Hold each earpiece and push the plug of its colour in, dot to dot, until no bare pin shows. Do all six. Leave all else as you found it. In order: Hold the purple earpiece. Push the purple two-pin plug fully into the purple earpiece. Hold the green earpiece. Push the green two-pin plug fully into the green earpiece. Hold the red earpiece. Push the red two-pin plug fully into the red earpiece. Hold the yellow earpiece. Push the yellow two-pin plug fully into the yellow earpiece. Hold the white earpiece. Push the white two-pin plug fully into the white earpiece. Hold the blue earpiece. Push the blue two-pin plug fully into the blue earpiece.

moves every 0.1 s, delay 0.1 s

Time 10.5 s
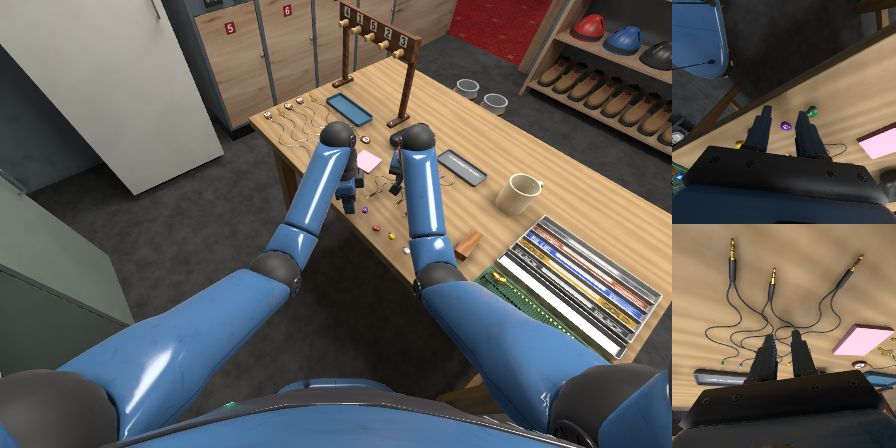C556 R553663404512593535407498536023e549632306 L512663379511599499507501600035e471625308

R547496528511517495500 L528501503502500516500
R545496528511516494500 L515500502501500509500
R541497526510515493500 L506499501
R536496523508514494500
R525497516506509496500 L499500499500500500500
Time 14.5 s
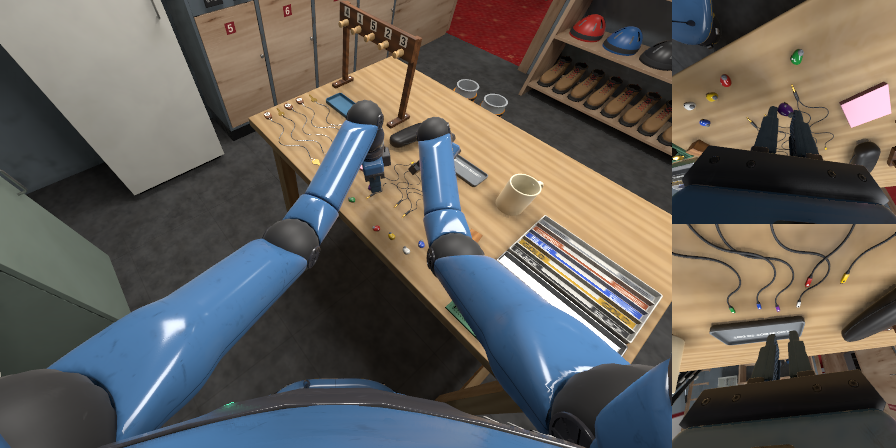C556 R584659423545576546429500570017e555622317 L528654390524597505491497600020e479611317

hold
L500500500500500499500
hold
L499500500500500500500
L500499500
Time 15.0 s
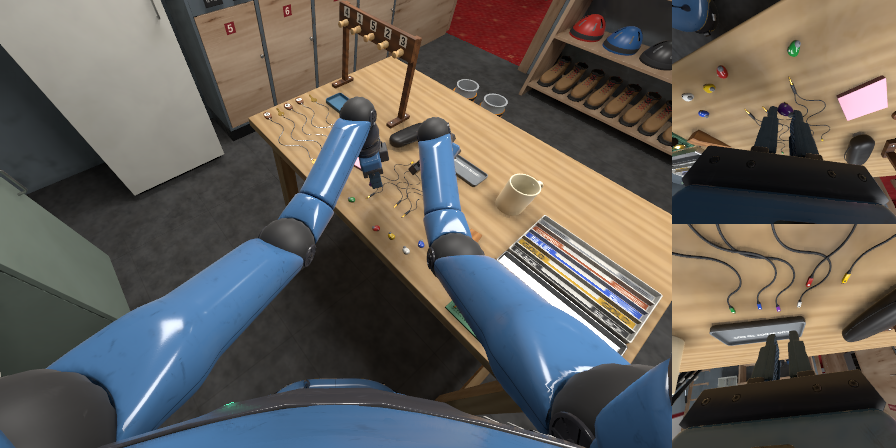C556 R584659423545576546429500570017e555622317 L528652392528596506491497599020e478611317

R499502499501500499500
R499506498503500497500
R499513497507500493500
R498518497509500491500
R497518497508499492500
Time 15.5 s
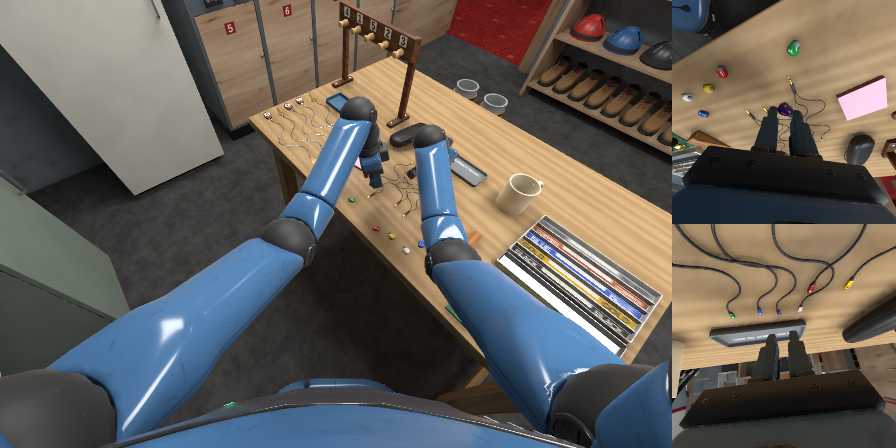C556 R584662423549571550429500570017e554626313 L528652392528596506491497600020e478610317

R498514497506499495500
R499509498503500497500
R500504499
hold
hold
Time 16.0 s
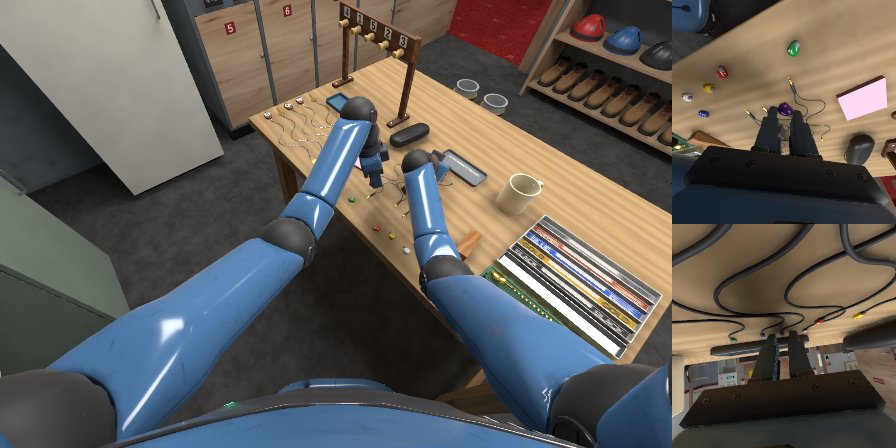C556 R583668422555562556428500570017e552630309 L528652392528596506491497599020e478610317

R500501500500500500483
hold
hold
hold
R501501500 L500500500
hold
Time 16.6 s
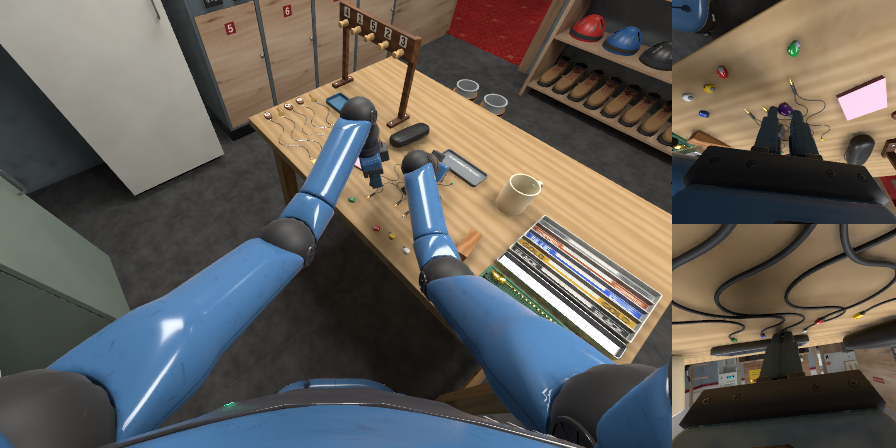C556 R583668422555562557428500570004e552630309 L528652392528596506491497599020e478610317

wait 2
R500499500 L502496503500498499500
R500496499 L504491507499495498500
R499488497 L508479515497488496500
R497482492501501499500 L512468522496482494500
R492480481503502496500 L515460528497477491500
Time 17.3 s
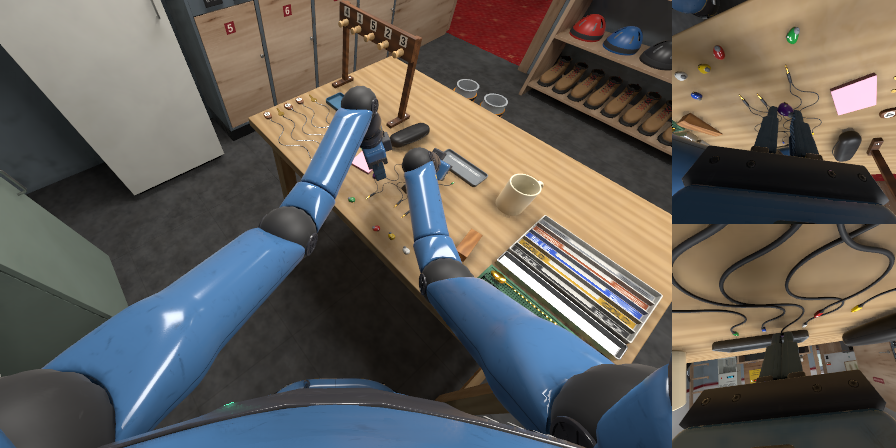C556 R583665420555562556428500570004e552631308 L531646397532595507478500597020e479606320

R487481470505503494500 L516457529497475490500
R482481461506504493500 L518460525497476490500
R480481457506504491500 L519468518498478491500
R477482460507505490500 L520485503498485493500
R473481465507506490500 L521500490498492495500
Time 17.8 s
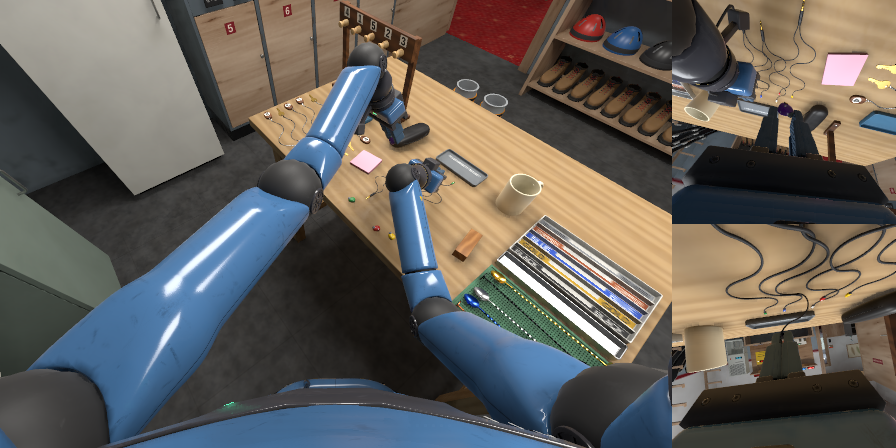C556 R574655402565549558432502574004e548642292 L540626409542589517440513579020e482586327

R465480475507506490500 L515507487499496497500
R459479485507507490500 L508506490
R455477490508508489500 L503503495500500499500
R453476492508508489500
R453477493507507489500
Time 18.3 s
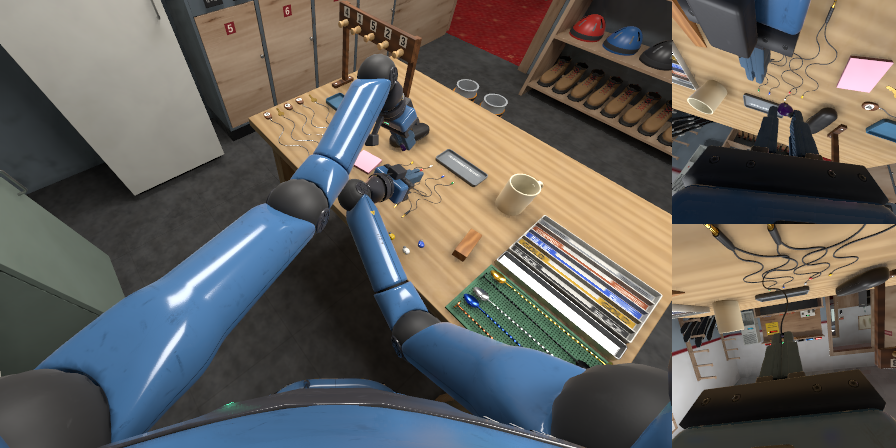C556 R553643391579527555443503582004e538643286 L546629404545588518437516576020e484593324

R455477494506507490500 L500500500
R464478495505506491500
R476480498504505493500
R491483503503503496500
R504486506501501498500
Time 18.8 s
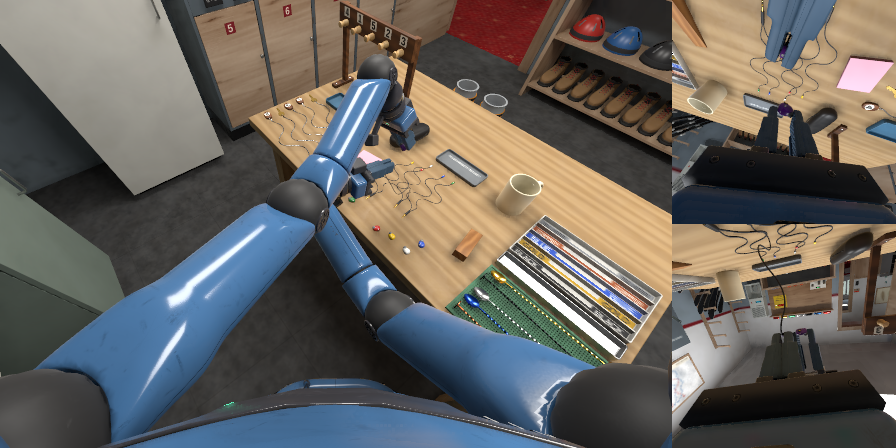C556 R534632389588508547453503588004e525636294 L546629404545587518437517576020e484593324

R508491504500500499500
R506495502
R502498501
hold
hold
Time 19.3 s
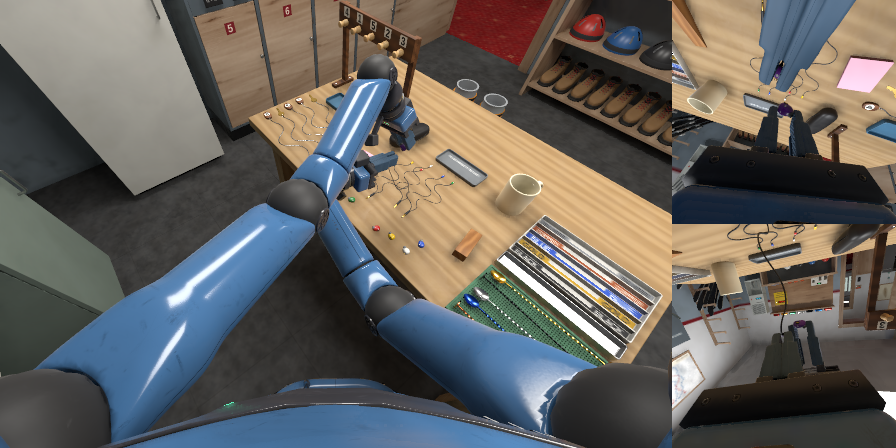C556 R537628391588507547453503588004e525635295 L546629404545588518437517576020e484593324

hold
hold
hold
hold
hold
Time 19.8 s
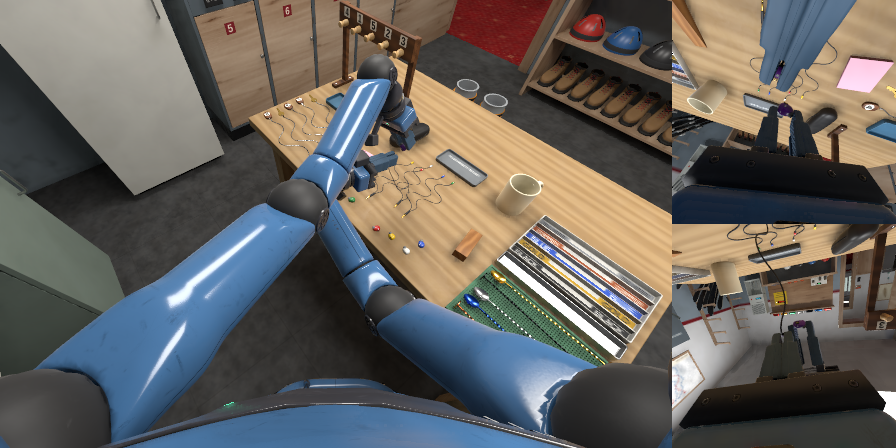C556 R536628391588507547453503588004e525635295 L546629404545587518437517576020e484593324

hold
R500500500
R501501503
R503502507
R505503513
R507505517500499500500
R507504515
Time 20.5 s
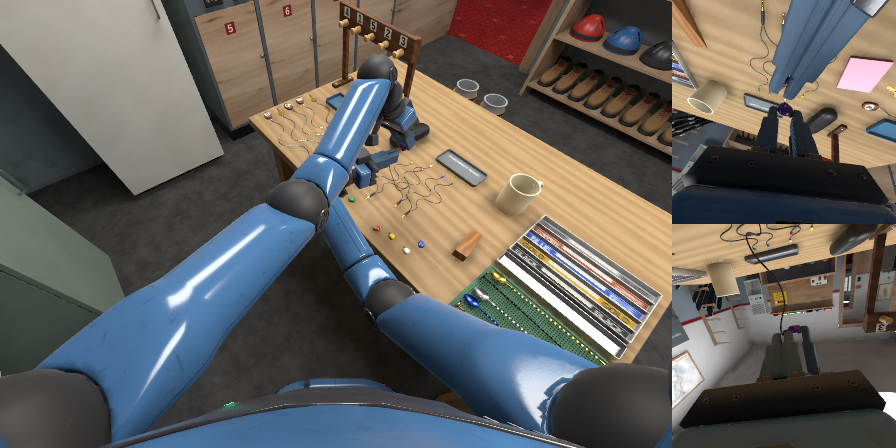C556 R538630395588506547453503588004e525633298 L546629404545587518437516576020e484593324

R506501511
R504499506
R502499502
R501498500
R502498500
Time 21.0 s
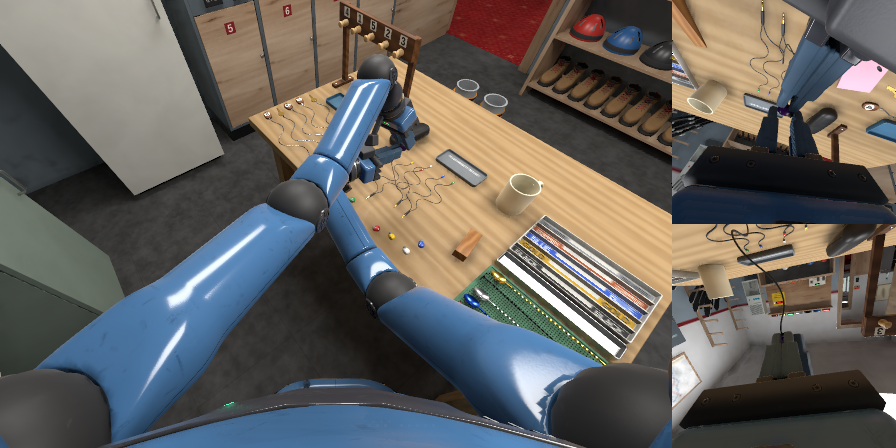C556 R540630400588507547452503588004e526631301 L546629404545587518437517576020e484593324

hold
R501499500
hold
R500498500
hold
R500499500
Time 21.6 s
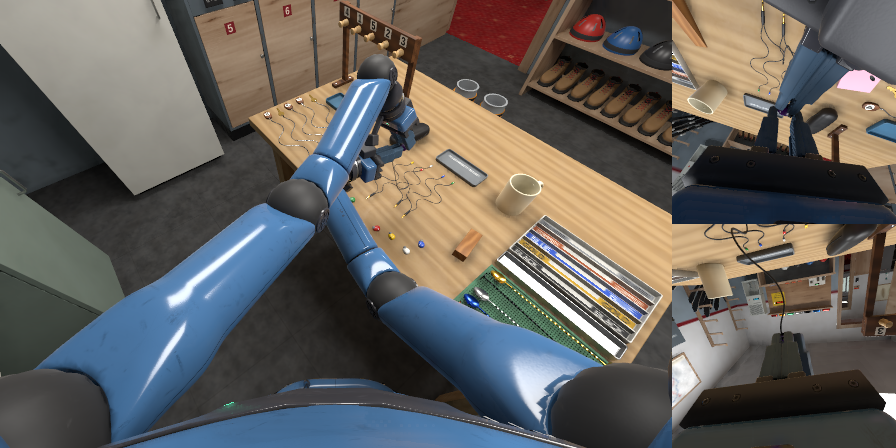C556 R541630400588507548452503588004e526631301 L546629404545587518437517576020e484593324

R500500500
R501501500
hold
R502499499
hold
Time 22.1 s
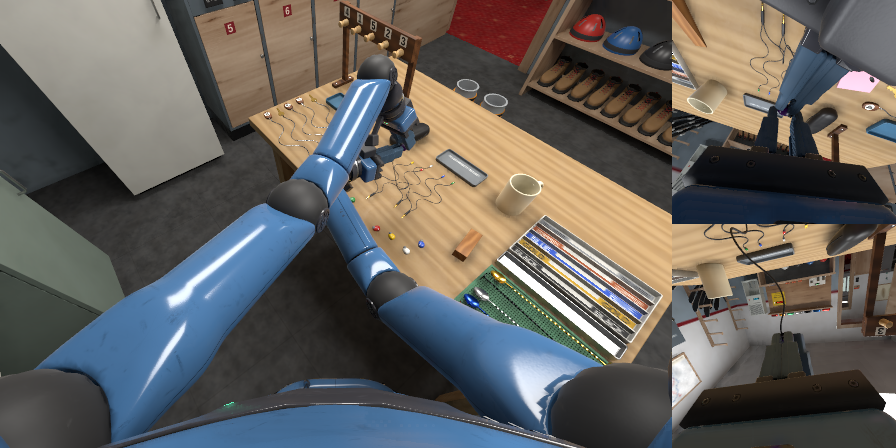C556 R541630400588507548452503588004e526631301 L546629404545587518437517576020e484593324

R501498500
hold
R500499500500500499500
R501499500
hold
hold
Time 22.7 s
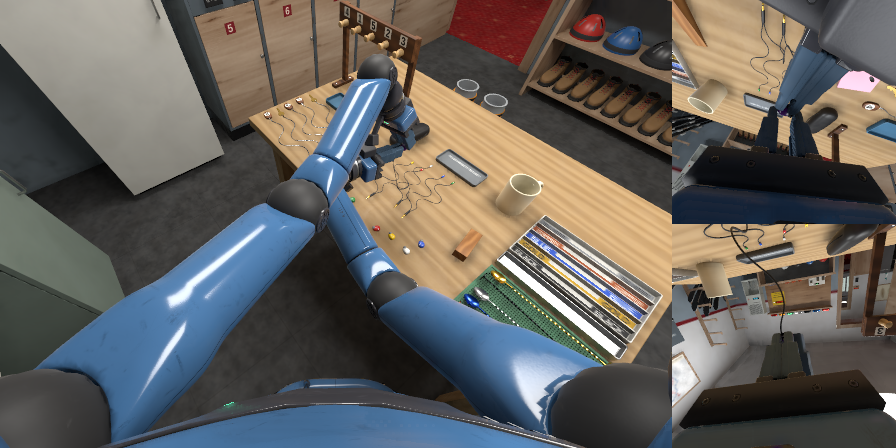C556 R541630400588506548452504588004e526631301 L546629404545587518437517576020e484593324

R502498501
R503496501501500499500
R505494502502500498500
R506492503502500497500
R507491504502501497500
R508490505503501497500
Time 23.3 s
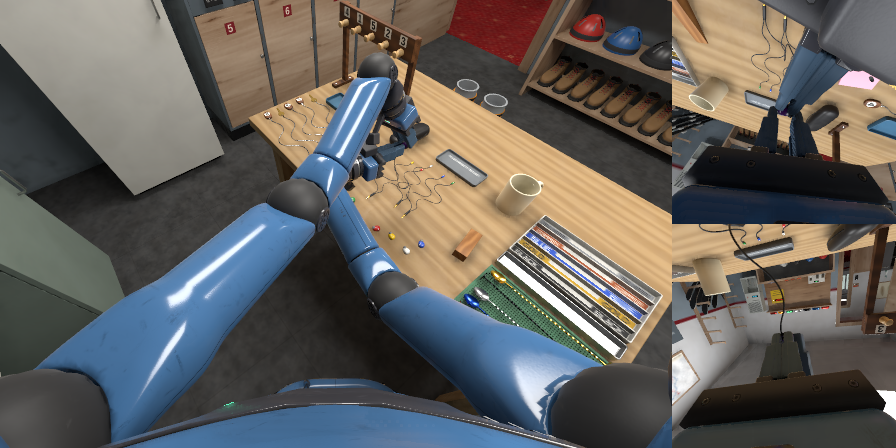C556 R542628400588504548452504588004e527631301 L547627405546587519437517576020e484593324

R508491504
R507492503
R507492503502500498500
R506493503
R505494503
R504496502501500499500
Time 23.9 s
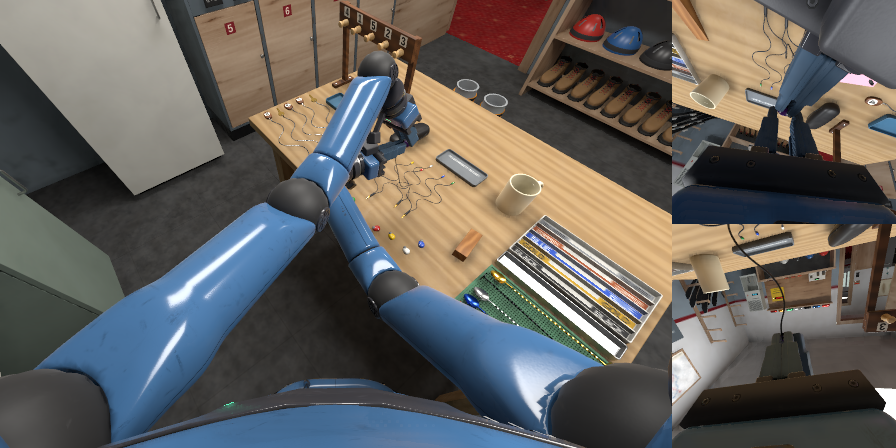C556 R543627401588503548452503588004e527631301 L547626405547586520437517576020e484593324

R502498501500500500500
R501500500500500500500
R499501499500500501500
R498503499499500501500
R498503499499500501500
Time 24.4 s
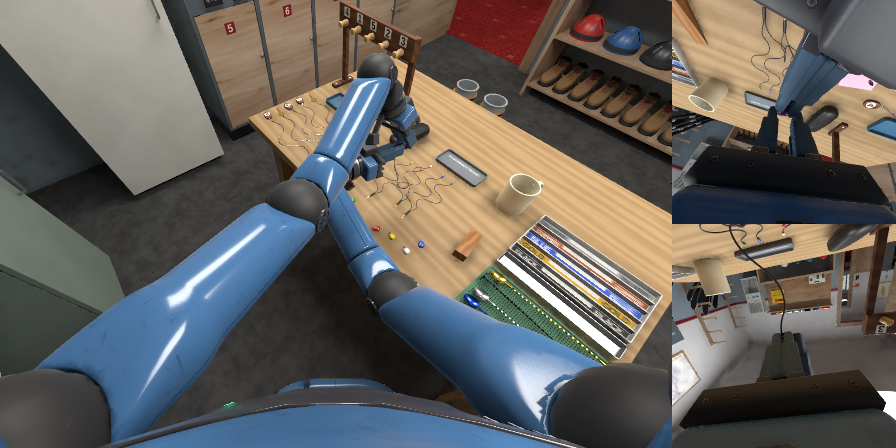C556 R542629400588505548452503588004e526631301 L546628405546587519437517576020e484593324

R498503499
hold
hold
hold
R500499500 L501498500500500500513
hold
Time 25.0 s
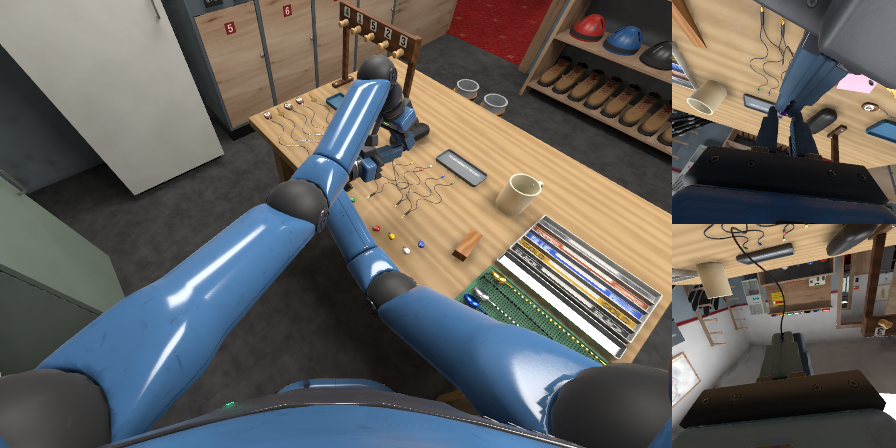C556 R541630400588506548452504588004e526631301 L546629404545588518437517576020e484593324

R499500499 L501497500
R498502498 L501495501
R496502497 L497493505
R496502497 L490493509502499499500
R497502498 L476496515504497499500
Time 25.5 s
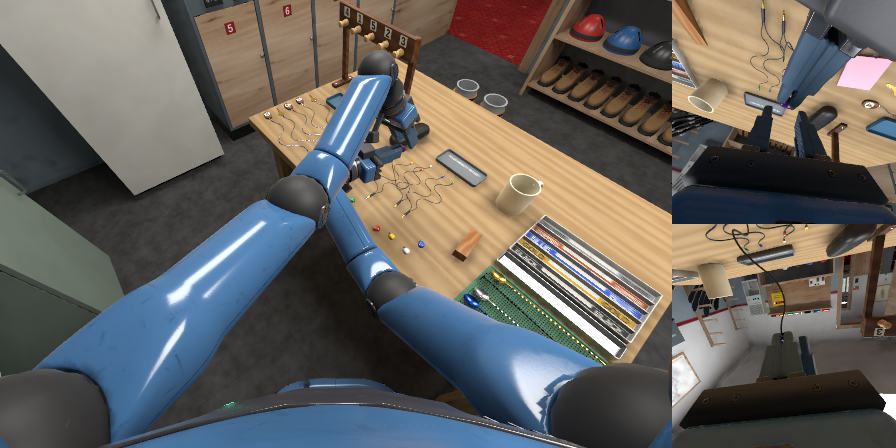C556 R540630400588507548452504588004e526631301 L546627406545588518437517576033e484591325

L462502520505497499500
R499500500 L453505524506496498500
L450507526507496498500
L450507525507496498500
L450507525507496498500
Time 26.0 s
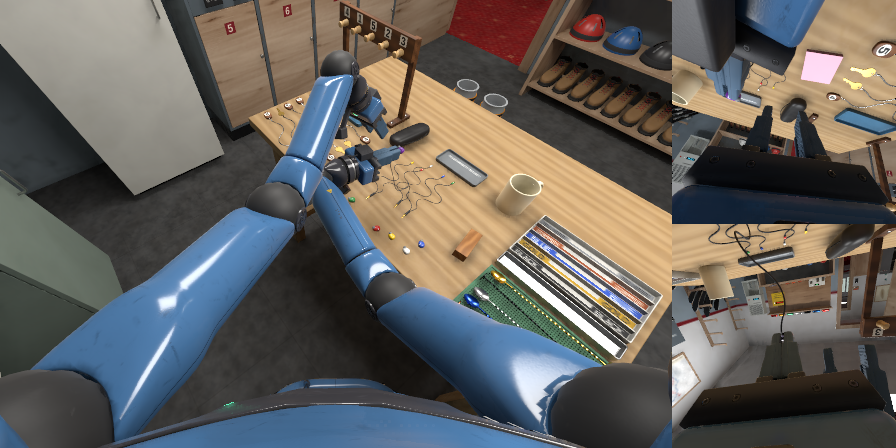C556 R540631399588507548452504588004e526631300 L526628417546584530432511573033e473598326

L450507525507496498500
R500500500 L449507525507496499500
R499503499499502503500 L449506525507496499500
R498507497498506506500 L450507525507496499500
R495516494495511511500 L453506523506497499500
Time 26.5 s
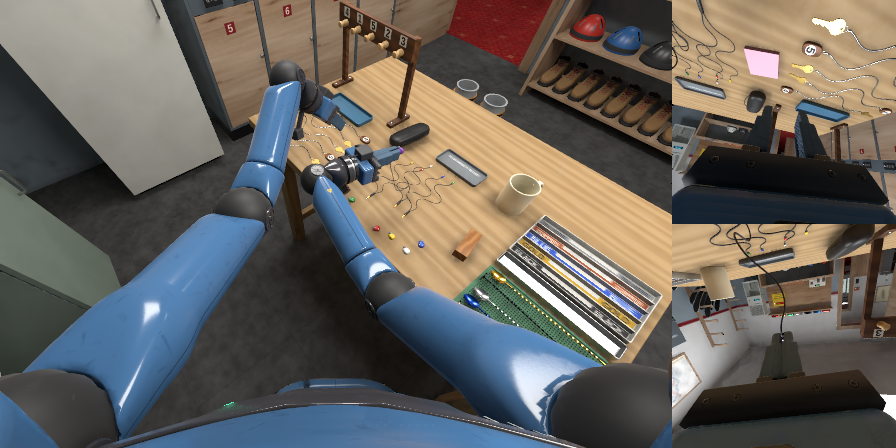C556 R539632399588508547453504588004e525631301 L498632431546578544427504569033e458603328

R493525491493516517500 L460505520505497499500
R492530489494520523500 L473503514504498499500
R491532488494522526500 L485502507503499500500
R491533487496523527500 L494500503
R491532487498523527500
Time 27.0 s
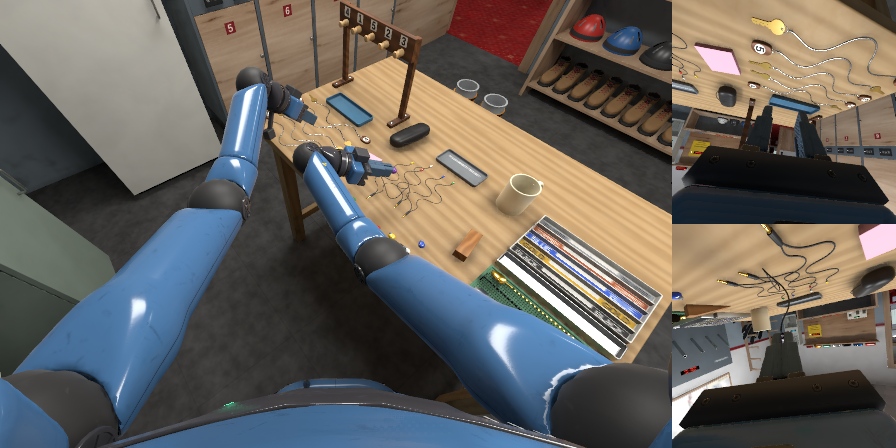C556 R536645394589542516481502598004e520616314 L479634440545573552425500566033e450600330

R492529489501523526500
R492525491503522525500
R495521495503518520500
R498519498503514515500
R499516500503508508500
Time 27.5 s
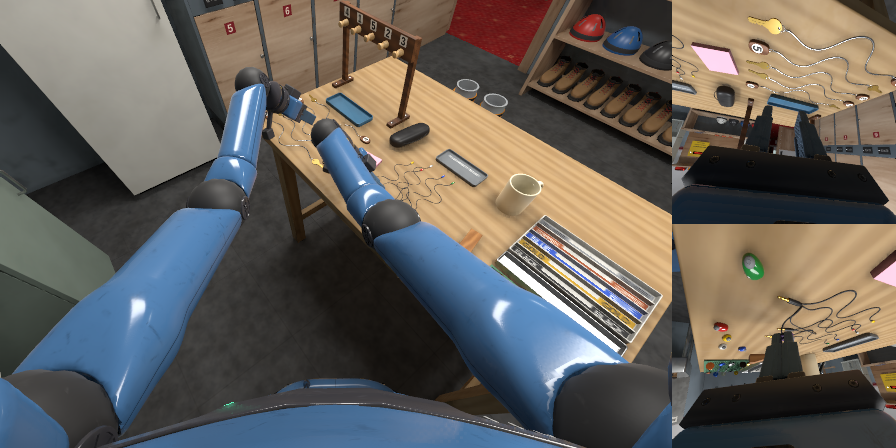C556 R532661389562577486522501598004e524604323 L479634440545573552425499566033e449600330

R500513500501503503500
R500508500
R500504500500500501514
R500502500
hold
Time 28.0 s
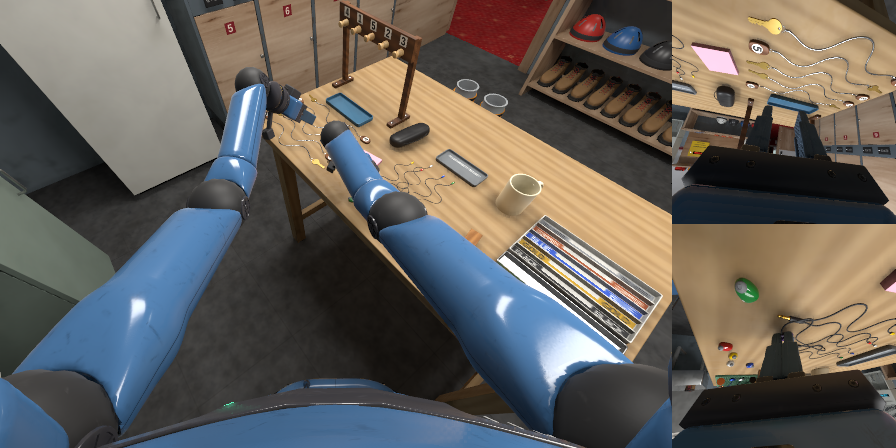C556 R531667389554582483529501596004e526602325 L479634440545573552425499566033e449600330

hold
hold
hold
hold
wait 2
R500497500
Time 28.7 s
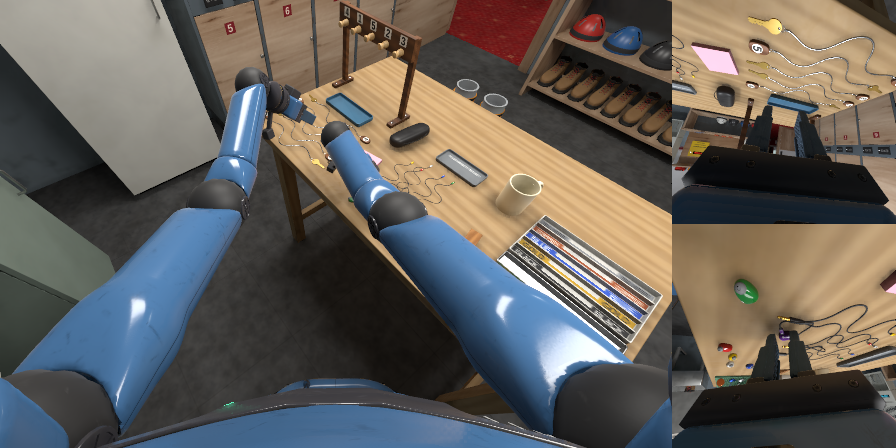C556 R531667389554582483529501596018e526602325 L479634440545573552425499566033e449600330

R500494500500499500500
R498490500501496501500
R496488500501491502503
R494490500501482504500
R491494501501474507505
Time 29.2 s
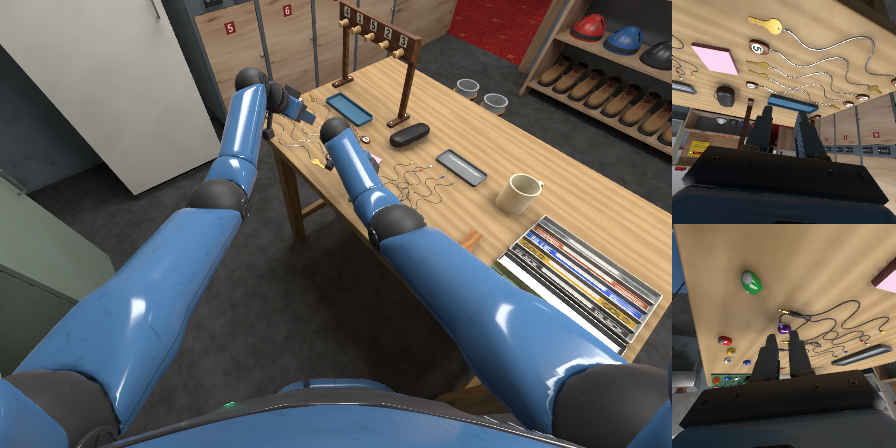C556 R531663389554583487523500597018e526609322 L479634440545573552425499566033e449600330

R489498501500469508500
R488500502499466508507
R487501503497465509500
R487501503496466509500
R488501503496466508500
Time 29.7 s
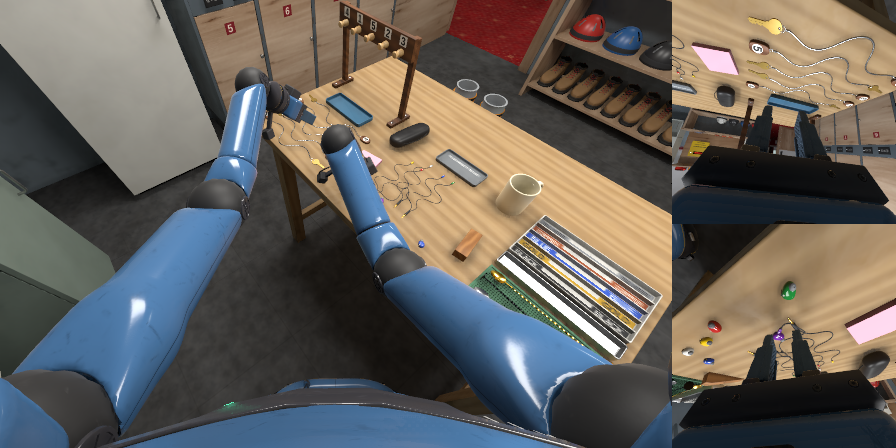C556 R524662390539591514465500594025e530626309 L479634440545573552425499566033e449600330

R488502502495465507504
R487501502493465507500
R487500503492466506500
R488501503492466505500
R487501502492466504504
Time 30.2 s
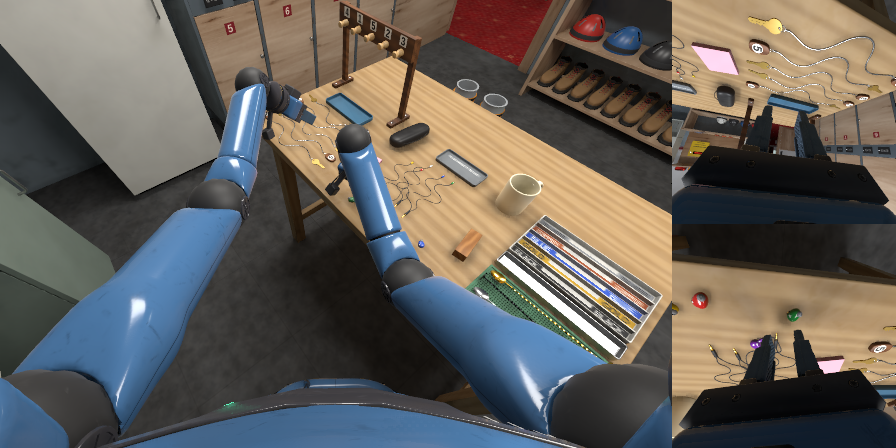C556 R517662392513597521415500553029e534629307 L479634440545573552425499566033e449600330

R488500502492468503500
R490500502493472501500
R493500501495481500500
R496500500497490500500
R499500500499496501500
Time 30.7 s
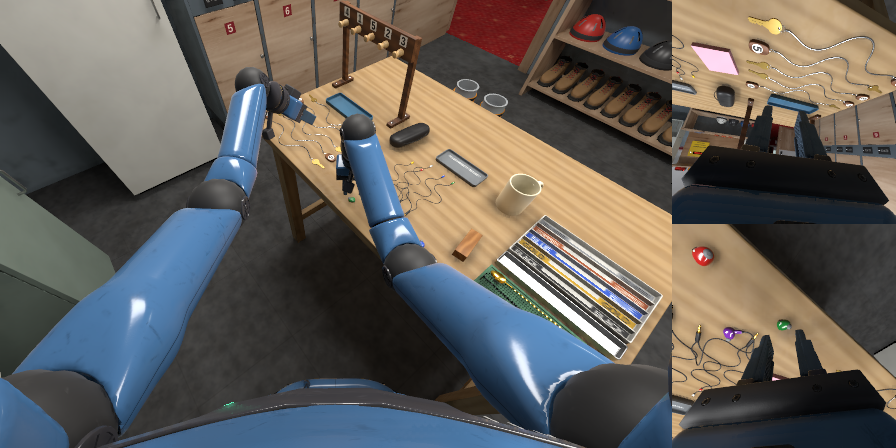C556 R512663393501599511400500502033e534624312 L479634440545573552425499566033e449600330

hold
R500499500500500500500
hold
hold
R500502499
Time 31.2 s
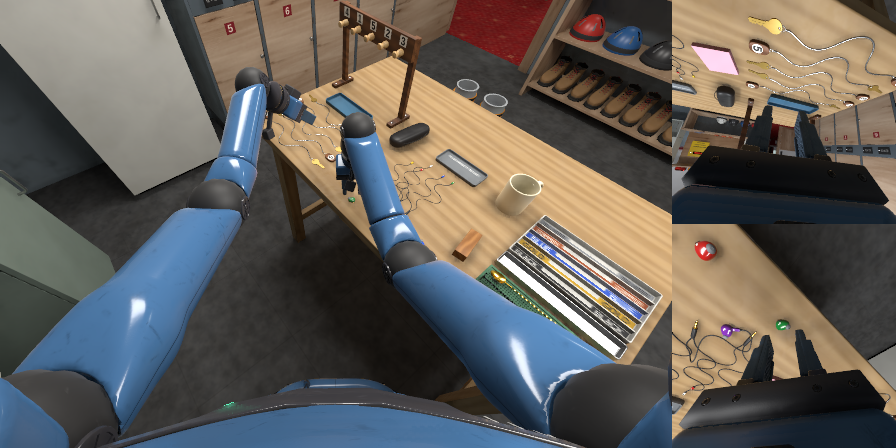C556 R511663393500600510400500498033e534623313 L479634440545573552425499566033e449600330

R500504499500499500500
R500509500
R500513500
R500514499
R500512499
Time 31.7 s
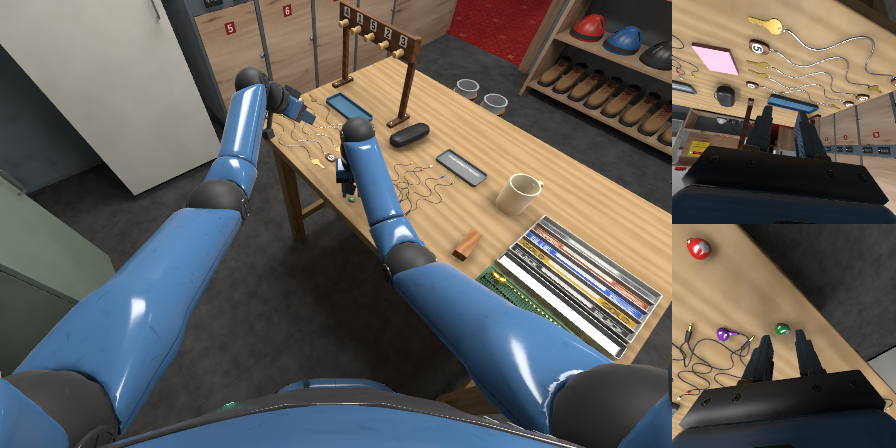C556 R511667393500600510400500497033e534624312 L479634440545573552425499566033e449600330

R500507499500499500500
R500503500
hold
hold
R500499500500500500467
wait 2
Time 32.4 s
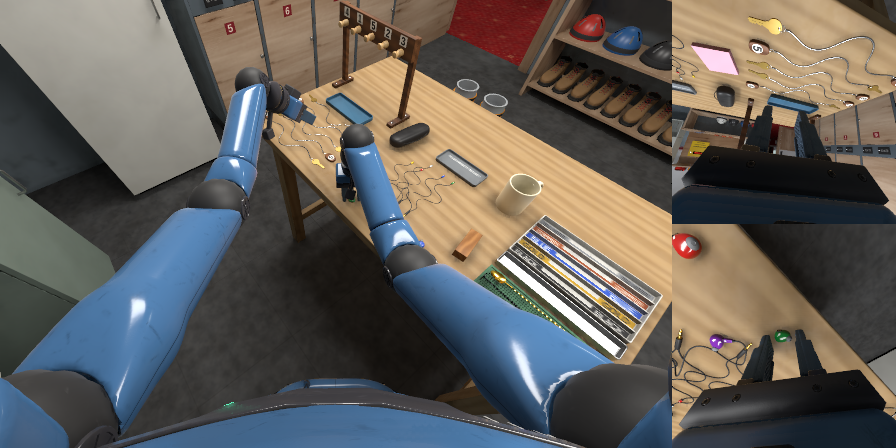C556 R511670393499600510400500496033e534625312 L479634440545573552425499566033e449600330

hold
hold
hold
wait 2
R500497499
R500494498
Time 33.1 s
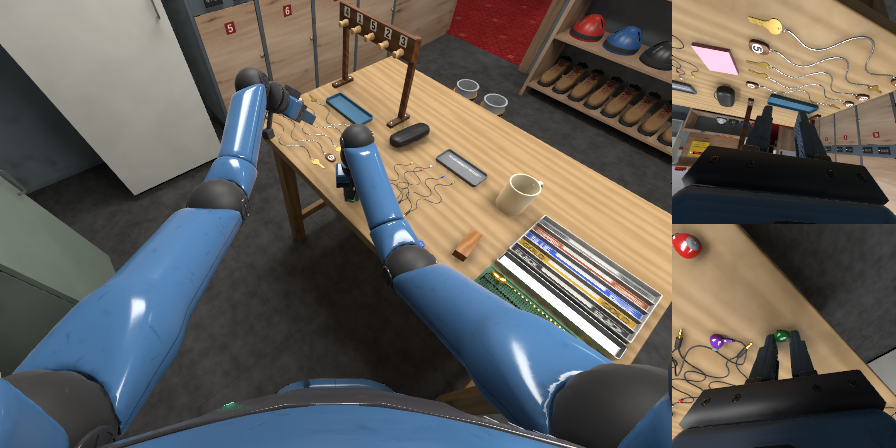C556 R511670393499600510400500496021e534625312 L479634440545573552425499566033e449600330

R502490494500499500500
R505488488500497500500
R507493483500495500500
R508502480500494500500
R506508485500496500500
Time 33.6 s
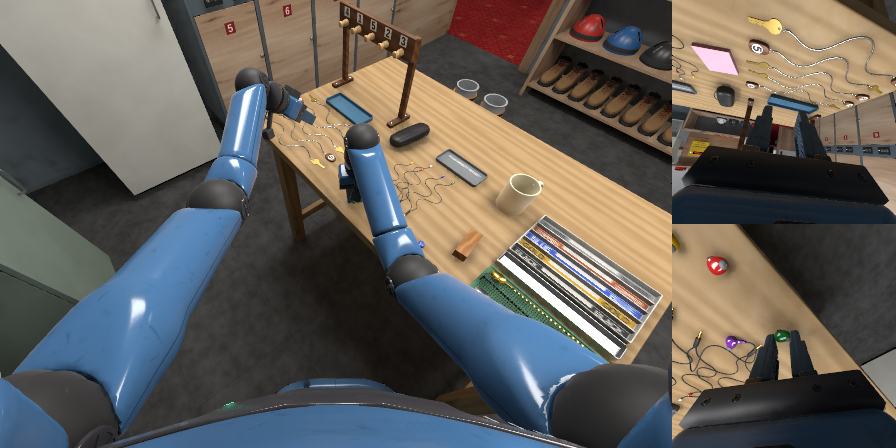C556 R513666387499599510400500490021e536628308 L479634440545573552425499566033e449600330

R502511493
R500509499
R500505500500499500513
hold
R500500499500500500500
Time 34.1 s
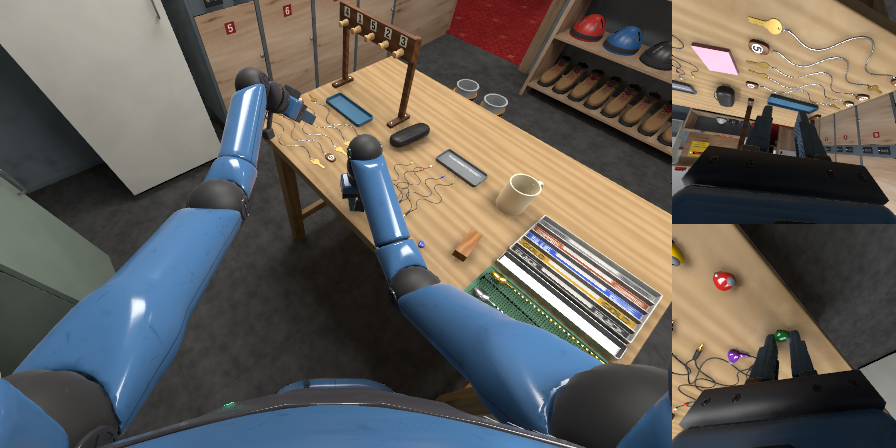C556 R515670384498599510401500487021e537632304 L479634440545573552425499566033e449600330

hold
hold
hold
R500497500 L502502496498498501500
R501494500 L506505491497495502500
R505489502501502500500 L513509480493490505500
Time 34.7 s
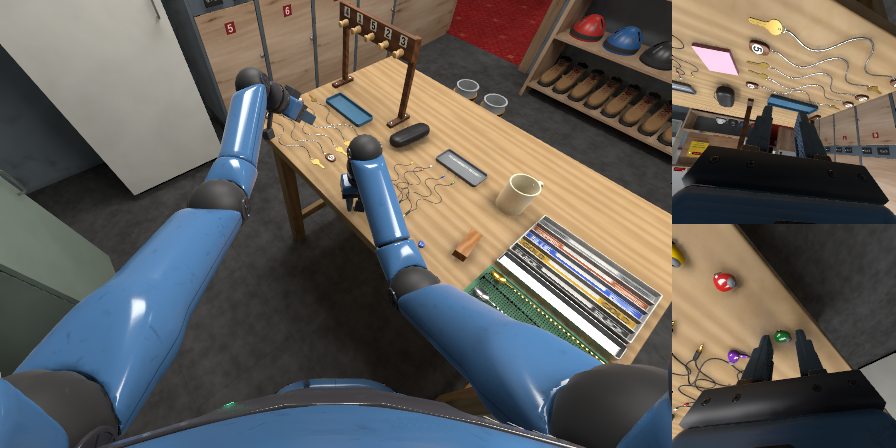C556 R515670384498599510401500488034e537632304 L479635440544574552424499565033e450600330

R512486503503505500497 L519514470489485507500
R525488507505510500500 L524518463486481508500
R537491511507514500500 L526521459484479509500
R544493514510517500496 L527521458483479508500
R548495515511519499496 L527522457482479506500
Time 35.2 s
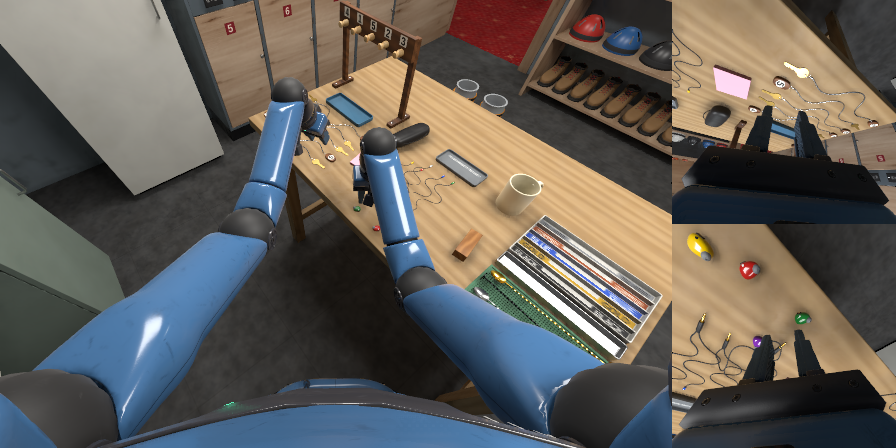C556 R525664388500599517400500501031e541633304 L490643424520588544409500540033e462612322

R549496515511520498500 L527522457481478505500
R549496515511520497500 L527522457480478503500
R550496515511520496500 L526521457480479501500
R550496515510520495496 L526521458481479500500
R549495516510520494500 L524519461483480499500
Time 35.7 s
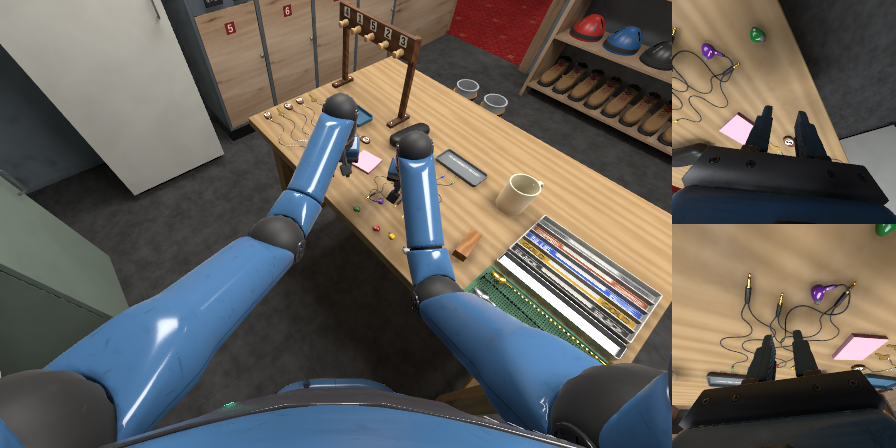C556 R552662396514593535408500538027e549636301 L504655400501599514400501501033e474611319

R550495516510520493500 L521517466485483498500
R550495515509520493500 L514511476489489498500
R548495515509520493496 L508505487494494498500
R544496514508518492500 L504502495497497499500
R539496512506516493500
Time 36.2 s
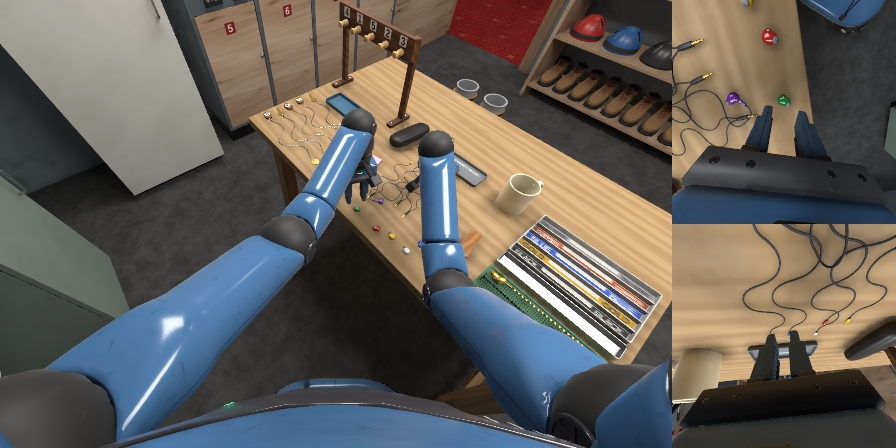C556 R579660404539583540428500570019e554634304 L514663385502600491403500474033e478609318

R527497508504511495500
R515498505502506497500
R505499502501502498500
hold
hold
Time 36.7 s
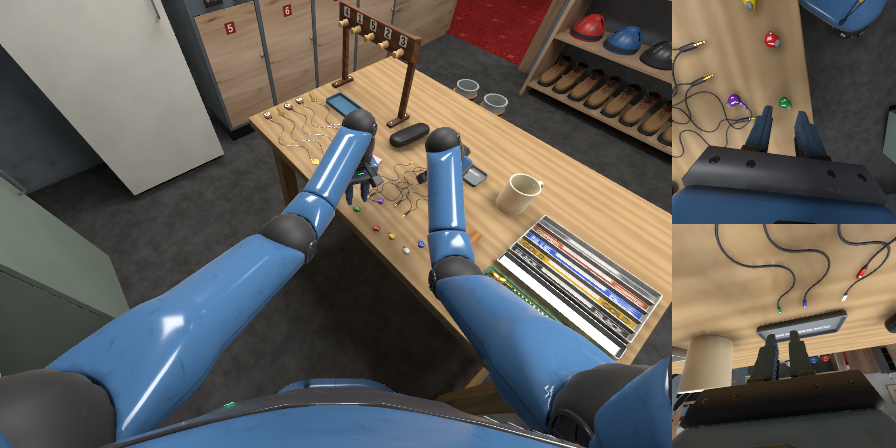C556 R592659409552577537442500581019e557630308 L514663385502599490404500473033e479609318

hold
R500502500501500499500 L500502500
R500506500503500496500 L500504500500501500500
R499513499505499492500 L500509500
R499518499507499490500 L500513500500501500500
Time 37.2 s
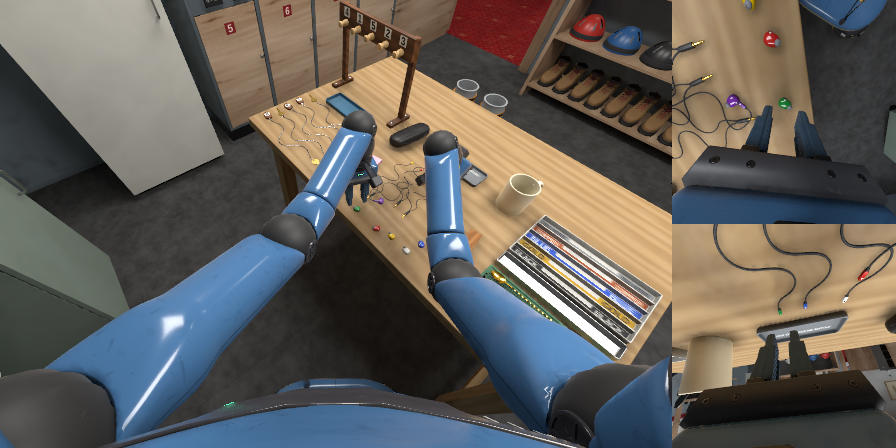C556 R592660409555574539442500581019e556631307 L514664385502599490403500474033e479609318

R499518499507499491500 L500513499
R499514499505499494500 L500511500501501500500
R499508499 L500508500
R500504500501500499500
L500501500
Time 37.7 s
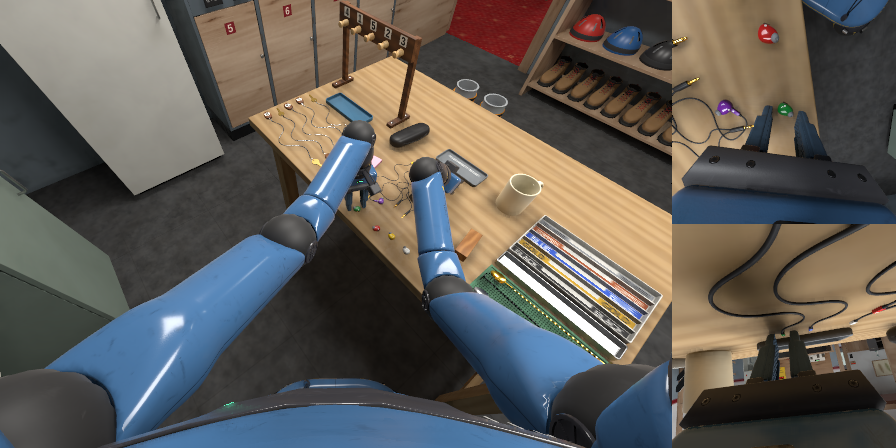C556 R591668408563563546441500580019e554636301 L514670385502600491403500476033e479609318

hold
L500500500
hold
hold
R500501500500500500481 L500500500500500500467
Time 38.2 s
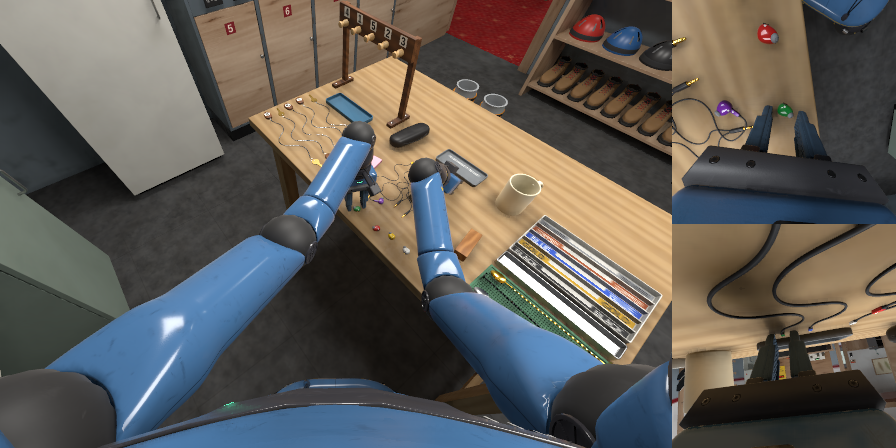C556 R591668408563562547441500581019e554636301 L514671385502600491403500476033e479609318

hold
hold
hold
hold
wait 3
R501499500 L500498500
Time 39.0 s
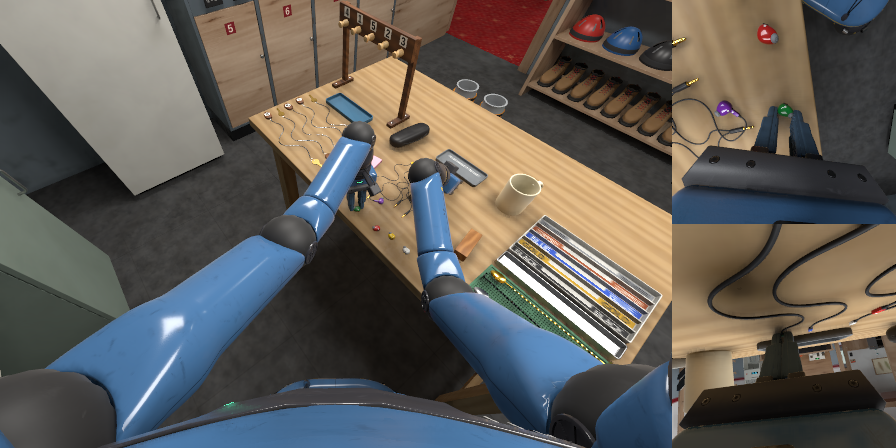C556 R591668408563562546441500581004e554636301 L514671385502600491403500476020e479609318

R500495500 L501494501
R498488498500498500500 L503485501500497499500
R493482495500494499500 L506475502502494498500
R483479488500486498500 L513465504505487498500
R474478481501479497500 L520458505507479498500
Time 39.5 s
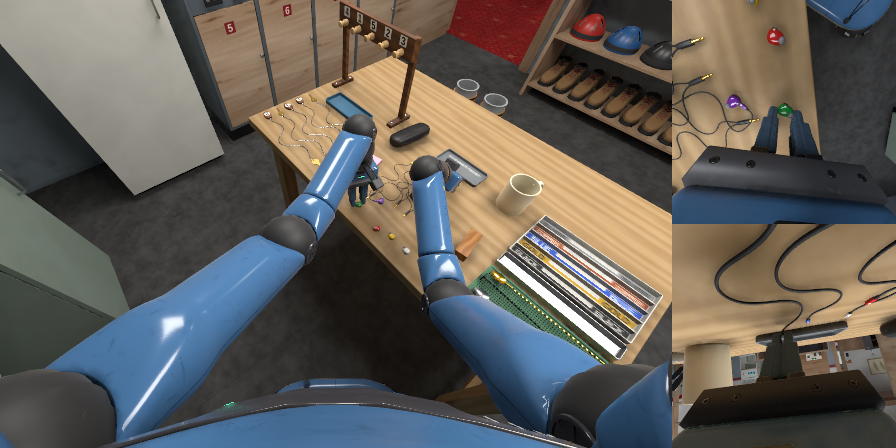C556 R590664407561562549437500578004e553638299 L515664385504600492404502471020e479609317

R467478476501473497500 L523458506508476497500
R462479473502469497500 L522462507509477498500
R460479472503468496500 L516474505506484499500
R460479473503467496500 L509486503503491499500
R460479473503467497500 L503494502
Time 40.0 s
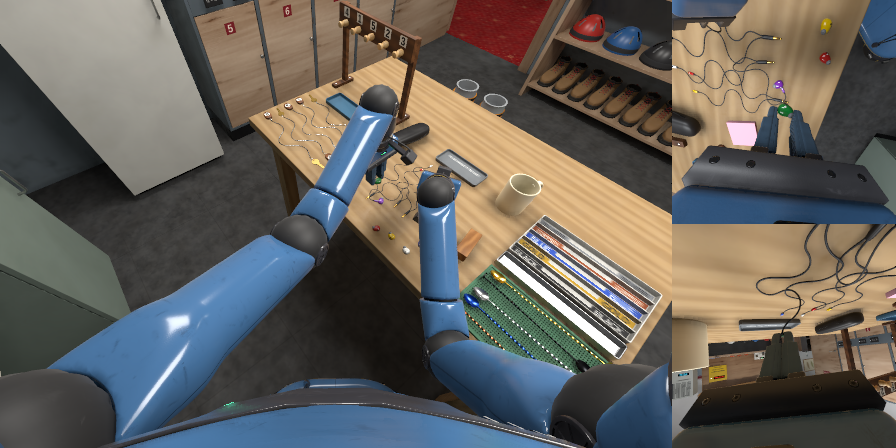C556 R572652394533557575408504538004e553649276 L526644389508599508422511439020e484607317

R459480473503467498500 L500498501501499500500
R460480473503467498500
R461480474504467499500
R464482481504472500500
R469485489503478500500
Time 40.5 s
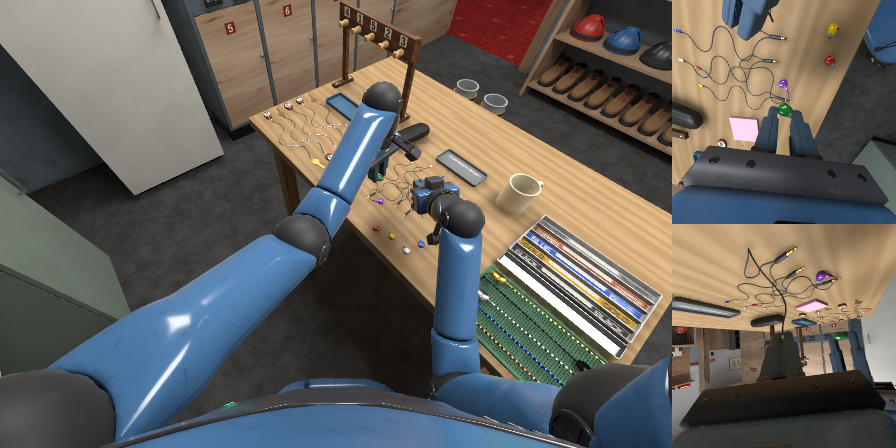C556 R550641380485552584403508478004e554652262 L527643389508599510424512436020e485607316

R478489501501486500500 L500500500
R485494510500493500500
R491497510500497500500
R496498506
R499499503
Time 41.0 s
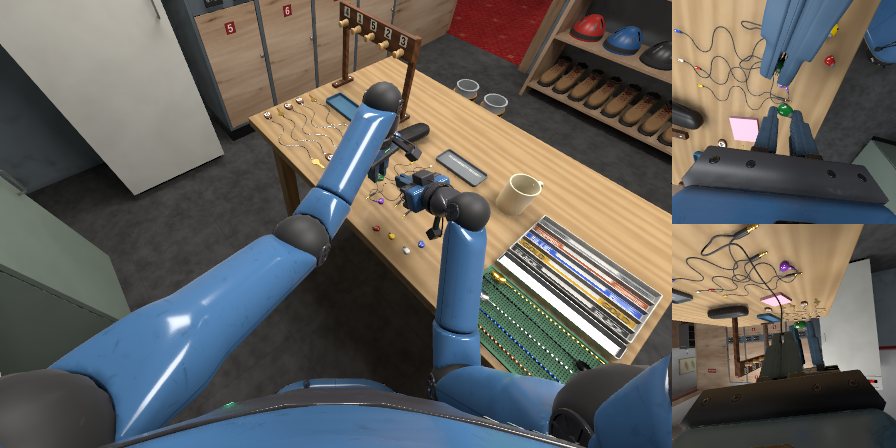C556 R539636380466550580410509456004e555651266 L527643389508599510424512436020e485607316

hold
hold
hold
hold
hold
